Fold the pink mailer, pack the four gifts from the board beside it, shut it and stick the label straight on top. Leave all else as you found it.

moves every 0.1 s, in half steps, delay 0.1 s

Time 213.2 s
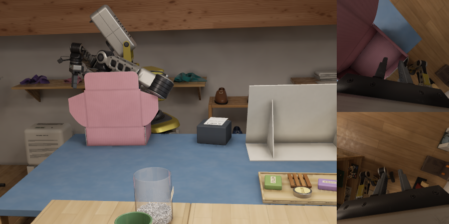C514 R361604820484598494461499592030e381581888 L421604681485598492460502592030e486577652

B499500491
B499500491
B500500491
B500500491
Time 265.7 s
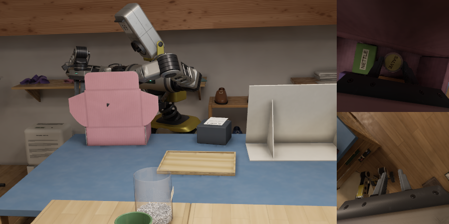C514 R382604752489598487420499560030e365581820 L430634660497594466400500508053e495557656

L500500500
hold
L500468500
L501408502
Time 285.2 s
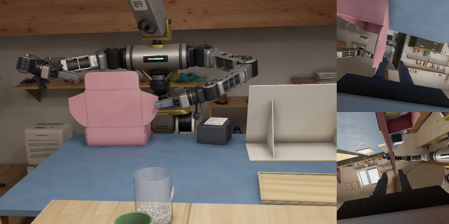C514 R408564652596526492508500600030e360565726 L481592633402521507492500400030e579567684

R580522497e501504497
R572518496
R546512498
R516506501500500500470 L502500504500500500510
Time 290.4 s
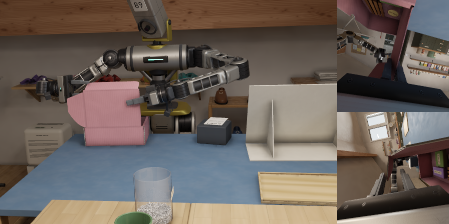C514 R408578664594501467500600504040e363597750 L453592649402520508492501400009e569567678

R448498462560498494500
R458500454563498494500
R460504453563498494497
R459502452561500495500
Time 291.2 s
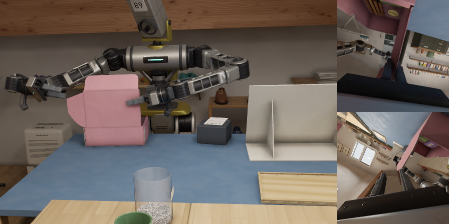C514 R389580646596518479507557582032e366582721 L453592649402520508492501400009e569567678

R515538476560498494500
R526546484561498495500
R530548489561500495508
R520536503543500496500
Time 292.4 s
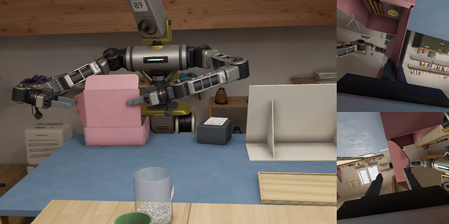C514 R400592654598521492508499600063e364588729 L453592650403521509491500400009e569567678

R551500521500500500504
R555500510
R558500503500500500487
R556500495
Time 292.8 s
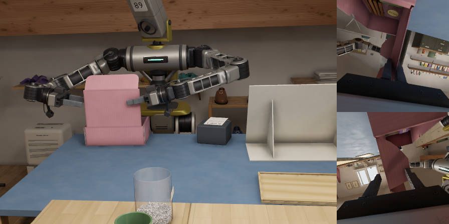C514 R412592658597521492508499600064e363589734 L453592650403521509491501400009e569567678

R552502491500498500483
R544500486
R539502484500498500487
R529502482
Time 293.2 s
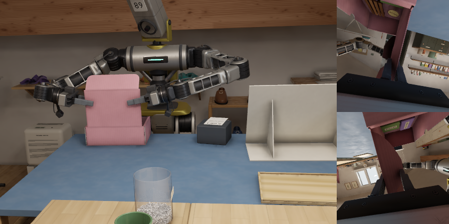C514 R421592655597521492509500600027e365591730 L454592650403521510490501401009e569567678

R524502485500498500490
R513502486500500500490
R506502490500498500484
R501502493
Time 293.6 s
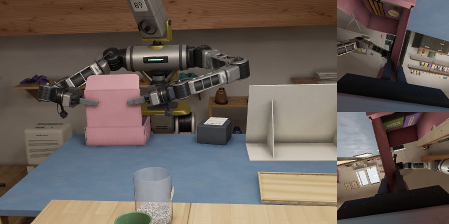C514 R425592652597521492508500600011e367592727 L454592650403521510490501400009e569567678

hold
R501502497500502500500
hold
hold
R503504510485502501500 L497504511485496501500
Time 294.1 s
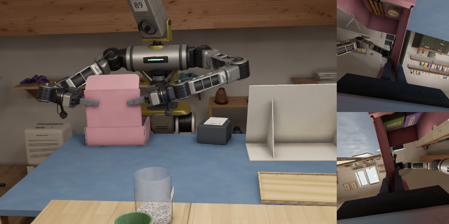C514 R424592652598521493507500600010e367592727 L454592649403521509491501400009e569567678

R503506528465502502500 L499506528465496502500
R505512540450502504500 L499512541448496504500
R505518545443502503500e477506573 L499518546441496504500
R504524547438502503500 L499524546437496506500
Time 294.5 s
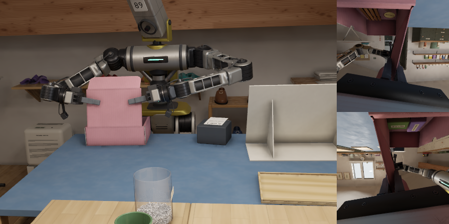C514 R425593660597520486506533594010e363593738 L454593658402520502492468406009e575570682

R505530545438502503500 L498530544437498506500
R504532538443502503500 L497534538442498505500
R503532532449500502516 L498534530448498504500
R503524519466500500500 L497524520466498504500
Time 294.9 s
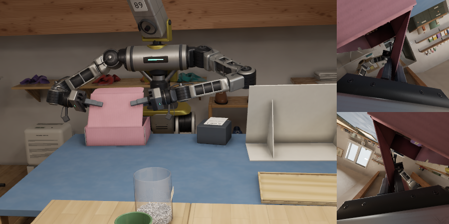C514 R426599669596516479504570571026e362596752 L455599666401516493494430429009e578580686

R499510507 L496512509486498503500
R466498509497502499500
R421492521
R404484528509500500500 L499502503501502502500
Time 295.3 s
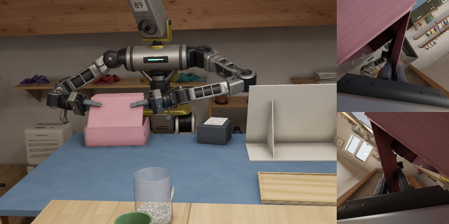C514 R418600672596514477505575566026e361595757 L455601667402515491495425434009e578581687

R419472526521498498521 L499502503
R449460522537500497500
R478452518550500496540
R499452516556500495524
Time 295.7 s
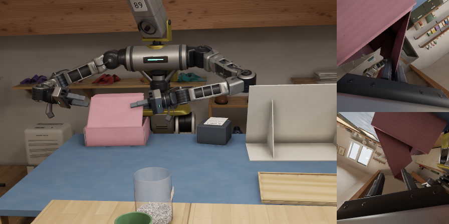C514 R407592677597517481507555583066e356583760 L455601667401515492494425434009e578582687

R511458512558500495518
R527472508558498495500
R542486503558498495500
R554496499557500497500
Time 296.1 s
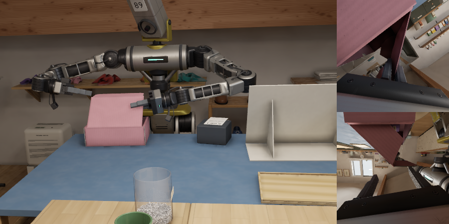C514 R412586679597520490507515599084e355578757 L455601667401515492494425434009e578582687

R557500497557500497500
R558502499558500495500
R556504500558500495500
R540514499541500497500
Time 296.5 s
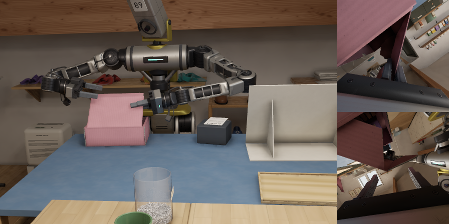C514 R425586679598520499507472596084e356582750 L454601667401515492494425434009e578582687

R517528498516500501497
R503532501492502502497
R498528505471502501495
R498524505461500502500
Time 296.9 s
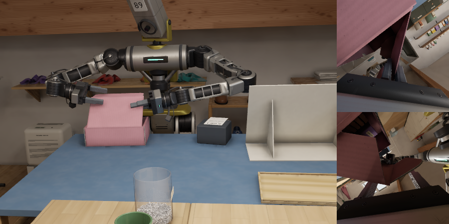C514 R427592680598520498508474596076e357584751 L455601667401515492494425434009e578582687

R499522503459500503492
R501522497462500504500
R500520496464500505491e500502509
R499518494468500503500e501504506
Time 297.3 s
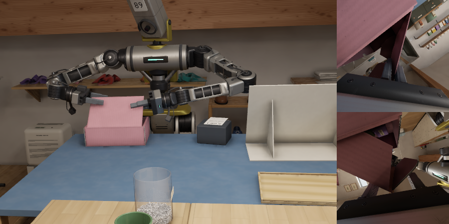C514 R427595679597521492508503600060e357585754 L455601668401515492494425434009e578582687

R500520496470500502490
R500520491471500504500
R501520493473498505497
R499528498471500506500 L499504503493498504500
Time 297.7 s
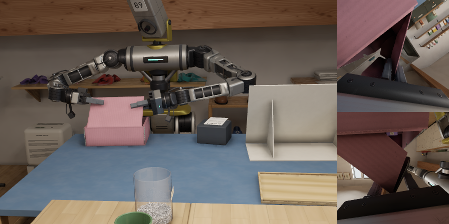C514 R427597678597519487507526596048e358587755 L455601668401515493494425435009e578582687

R500540509467502506500 L498516510478498505500
R501546515464502505500 L499522516469498505500
R500548513466500504500 L499524516469500505500
R500536509476500506500 L499516512479500504500
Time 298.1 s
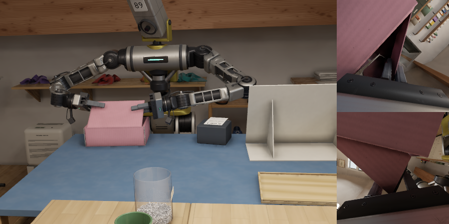C514 R427604681597516482507550586049e359591761 L455606670401511489496412454009e579592692

R499522503
L499498503501500502500
L499498503
hold
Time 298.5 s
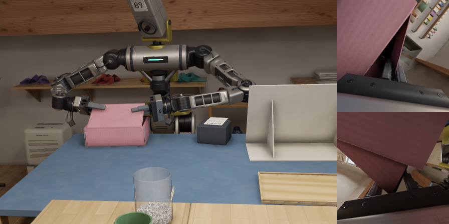C514 R427606681597516482507555583049e360592762 L455607671401510488496409458009e579593693

L499498503504500503515
hold
L500500500
hold
L502500499
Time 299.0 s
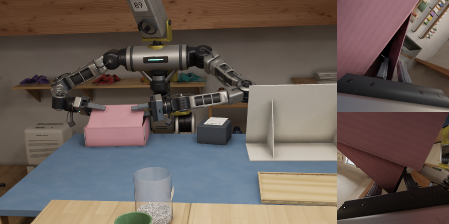C514 R427607681597517482506555583049e360592762 L455607671401509489497410457024e579594694

L527498504
L563498508
L584498510
R500502500503500501527 L588498513e563498578
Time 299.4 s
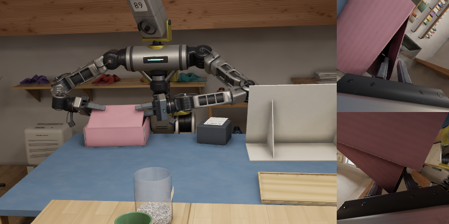C514 R427607681597517481506555584049e360592762 L464606672401509488497410456024e588595703

R497512508504500500500 L584476506496498500500
R497522520509498500500 L582448493488494499500
R497524524520498499500 L586446480485492497500
R499520519530498498500 L592462465485490497503
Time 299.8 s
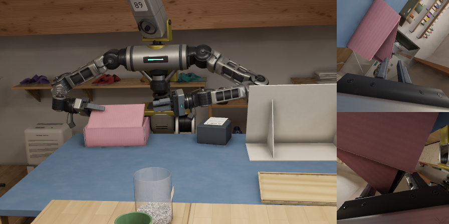C514 R427610684597518483506550586076e359590764 L482599672402509485497408461024e601587717

R499516516538498498500 L596480455486490498500e531480560
R500514513538500498500 L598492451486490498500e519498558
R501516511536500499500 L599498448486490498500e512508553
R500520509531500499500 L601500447486490498500e505514545
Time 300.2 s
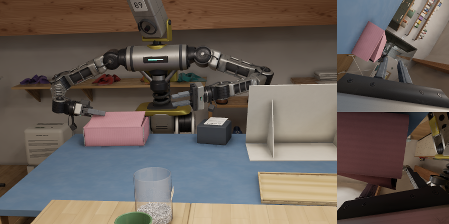C514 R427613687597520488506526596076e358588762 L503595663403509477498404471027e606585729

R500516504520500499500 L601500447484490499500e496528536
R499506503507500501491 L601500447484490499500e486544530
R495484498494496505500 L602502445486490498500e478554518
R489462497482490514483 L603502446487490498500e471558506
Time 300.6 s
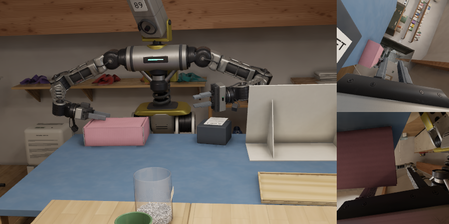C514 R426615688597521491506515599067e358587762 L525595652405507469498401483027e604592735

R484462495469486523500 L603502446486488498500e467560493
R483478498459482530491 L601502447486488498500e463556481
R483490498455478535500 L570502461491492500500e471538479
R481492494453478536490 L529502482e486516487
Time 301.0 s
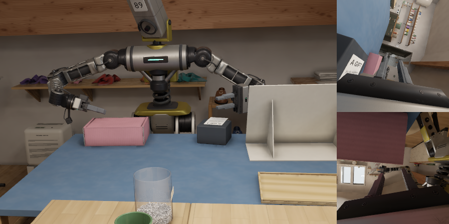C514 R423609687593538495490538592048e355581760 L546594641408505461498400493027e597603733

R479494495455478535500
R478496496455478535491
R478496496455478535500
R479496495455478535490
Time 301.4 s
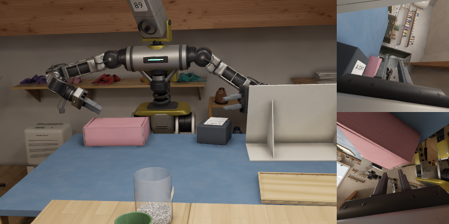C514 R418608686580559493462560570029e354574760 L548595640408505461498400493027e597603733

R482496496459480530500e490430512
R484496495466484525500e493382508 Le501498502
R485496497469488523491e501376506
R485496497466486527500
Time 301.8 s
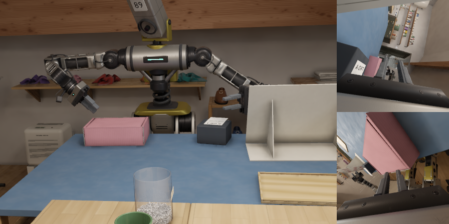C514 R415607685567572484440566545010e353554761 L548595640408504461498400493027e597603733

R478494493459482530490
R478496496455480535500
R478496496455478535500
R483496498466484527500
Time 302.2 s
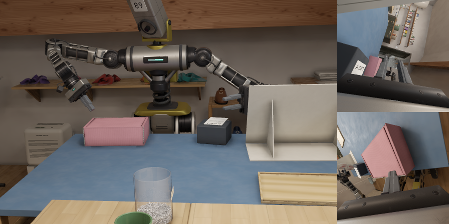C514 R410606684552579469421559515000e356540766 L548595640408504461498400493027e597603733

hold
hold
R500500500500500500500
hold
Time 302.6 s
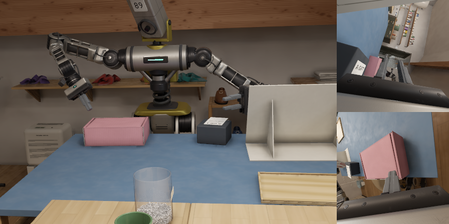C514 R409606684547580463415553505000e357537768 L548595640408504461498400493027e597603733

hold
B496500500
B485500500
B470500500
B456500500
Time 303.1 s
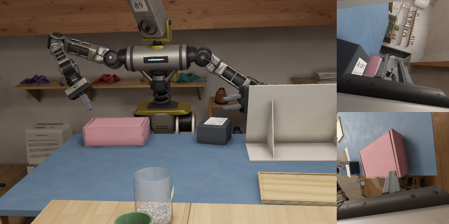C514 R409606690548580463415553505000e357537774 L549595645408505461498400493027e598603739

B447500500
B442500500
B441500500
B444500500
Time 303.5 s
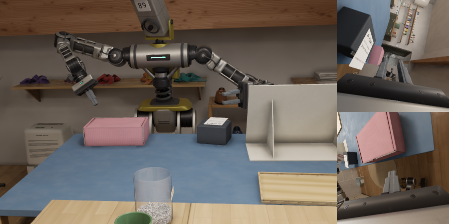C514 R412606715548580463415553505000e360537798 L551595670408504461498400493027e601603763

B451500500
B462500500
B476500500
B491500500
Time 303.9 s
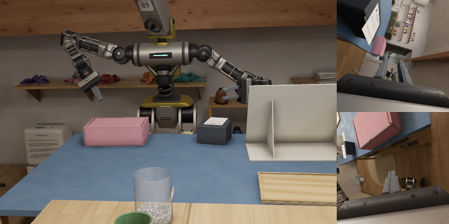C514 R414605732547580462415553505000e362537815 L553595688408504461498400494027e602603780

hold
hold
hold
hold
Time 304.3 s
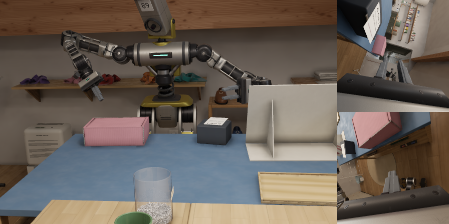C514 R414606732548580463415553505000e362537815 L553595687408504461498400493027e602603780

hold
hold
L498532496502500499500
L494564492e470538495
L493578490504498498500e464544496
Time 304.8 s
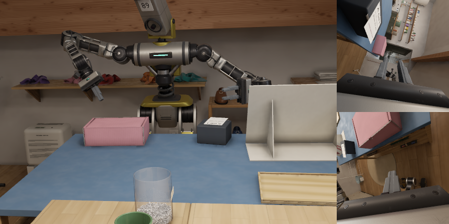C514 R414606732548580463415553505000e362538815 L553599687408505461498400492027e600607780

L492574489
L488566477504498498500
L484554461
L480532445
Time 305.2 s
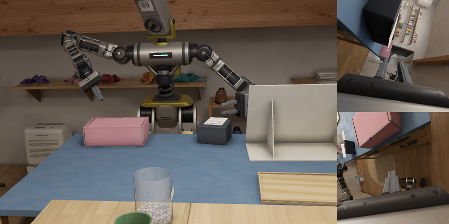C514 R414606732548580463415553505000e362537815 L551615683409507460497401490027e593612775

L477512440
L484502461
L495500487
hold
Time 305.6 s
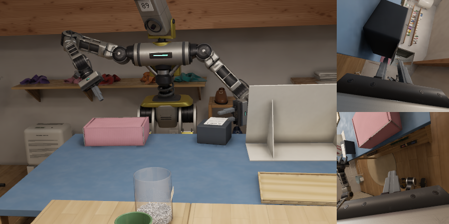C514 R414606732547580463415553505000e362537815 L547617673409507460497401490027e589613767

L500500500
L500500500499500498473
hold
L500500500500500500500
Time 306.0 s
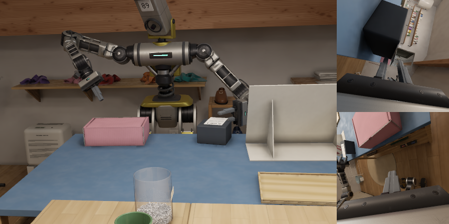C514 R414606732548580463415553505000e362537815 L547617673409507460496401491003e589612767

hold
L499498503502500499500
L501494506504500498500
L504486512505500497500
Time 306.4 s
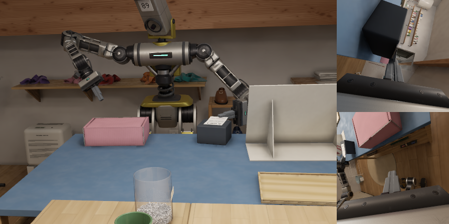C514 R414606732548580463415553505000e362538815 L547617673409508459496401490000e590612767

L508478516508500498500
L506460524512500496500
L499434541515500494500
R498498492 L485430544513498495500
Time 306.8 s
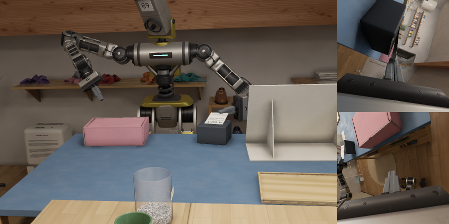C514 R414606732548580463415553505000e362538815 L548610678409513460493402483000e597607773

R498498474 L465454527510498497500
R497500459 L454478511504496500500
R499500455500498500500e478600471 L451484505502496499500
R495496460500500500500e483658473 L453486504502496499500
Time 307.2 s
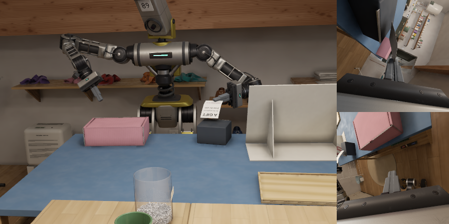C514 R414605726548580463415553505000e359550810 L540601683411517459492403476000e601604776

R491498462e499672469 L454490502
R493498461e514632457 L453498497500496500500
R500498462 L455500496500496500500
R498498462 L455500496
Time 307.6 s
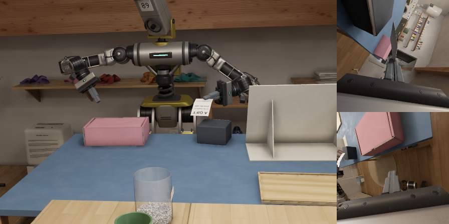C514 R412605717547580462415553506000e360578802 L530599683412518457492403476000e600604774

R494498449 L436500495503496501500
R492496428 L410500493504492500500
R491494414 L394498492504492498500
R490492412500502500500 L390498492502492499500
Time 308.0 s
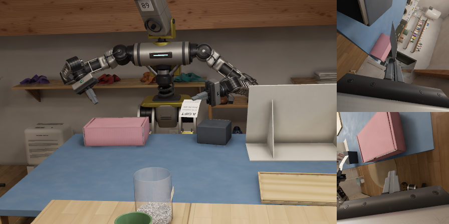C514 R410604704547580462415553506000e366587786 L514600682414520454493404473000e596605767

R490494412 L388498493502492499500
R490494411 L388498493502492499500
R488494412498502501500 L389500490503492501500
R488494412 L389502490504492500500
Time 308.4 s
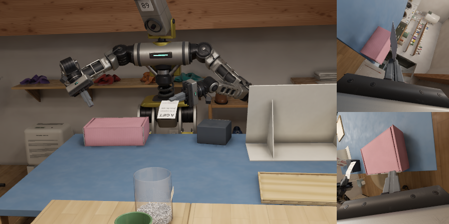C514 R408602685547580463416553507000e374588769 L490599680416521449494404472000e582611755

R491496435 L388502493504490498500e382548469
R495498469 L390502492504490498500e378542478
L390504492504492500500
L389504490503492501500
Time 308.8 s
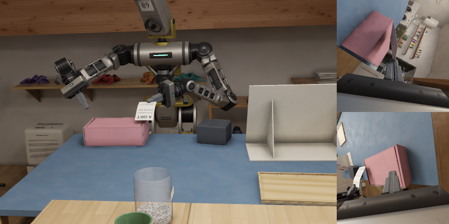C514 R407602674547580462416553507000e378586761 L465599679420522445495405469000e557619749

L387504491502490499500
L390504492504490498500
L419504495
L462504497
